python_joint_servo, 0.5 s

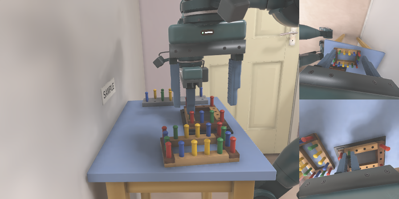R joints 97 22 -113 106 -89 68 -97, 399 -53 795, 0 0 -100, 0 -100 0, 11. L joints 103 46 -102 117 -83 84 -21, 398 168 891, 0 0 -100, 100 0 0, 80. Torso joints 305. Base. Camera 456 524 1001, 9 -95 -29, -99 -7 -7
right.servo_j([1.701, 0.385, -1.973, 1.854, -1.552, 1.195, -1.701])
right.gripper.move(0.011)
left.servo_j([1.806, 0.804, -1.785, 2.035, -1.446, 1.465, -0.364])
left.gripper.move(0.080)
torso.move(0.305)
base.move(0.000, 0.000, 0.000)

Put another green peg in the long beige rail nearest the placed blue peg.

right.servo_j([1.703, 0.387, -1.970, 1.858, -1.551, 1.198, -1.699])
right.gripper.move(0.026)
left.servo_j([1.807, 0.804, -1.784, 2.035, -1.444, 1.466, -0.365])
